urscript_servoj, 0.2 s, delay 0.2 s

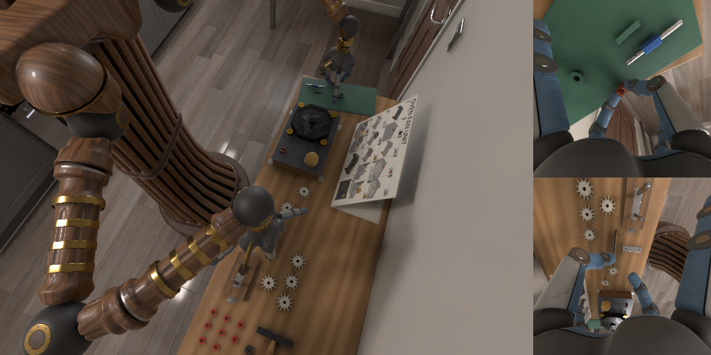R joints 80 85 -86 131 89 -97 -81, 494 -380 1137, 0 0 -100, -67 75 0, 40, tips 0 -30 179, 144 0 159, 0 30 179, -146 0 157. L joints 62 91 -120 93 -91 60 -142, 651 473 909, 0 0 -100, -99 -12 0, 16, tips 0 18 178, 137 0 165, 0 -17 180, -136 0 165. Torso joints 434. Base. Camera 563 -538 1938, -10 39 -91, 98 22 -2
servoj([1.3959, 1.4760, -1.4955, 2.2891, 1.5473, -1.6863, -1.4114]) # right
rq_move(202) # right
set_thumb([0.000, -0.030, 0.179]) # right
set_index([0.144, 0.000, 0.159]) # right
set_middle([0.000, 0.030, 0.179]) # right
set_ring([-0.146, 0.000, 0.157]) # right
servoj([1.0880, 1.5914, -2.0933, 1.6307, -1.5836, 1.0467, -2.4787]) # left
rq_move(235) # left
set_thumb([0.000, 0.018, 0.178]) # left
set_index([0.137, 0.000, 0.165]) # left
set_middle([0.000, -0.017, 0.180]) # left
set_ring([-0.136, 0.000, 0.165]) # left
set_torso([0.434])
set_base([0.000, 0.000, 0.0000])

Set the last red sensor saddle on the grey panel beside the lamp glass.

servoj([1.3968, 1.4758, -1.4956, 2.2899, 1.5471, -1.6862, -1.4116]) # right
set_index([0.147, 0.000, 0.157]) # right
servoj([1.0972, 1.6212, -2.0737, 1.6553, -1.5621, 1.0646, -2.4720]) # left
rq_move(253) # left
set_thumb([0.000, 0.013, 0.176]) # left
set_index([0.135, 0.000, 0.167]) # left
set_middle([0.000, -0.009, 0.176]) # left
set_ring([-0.127, 0.000, 0.171]) # left
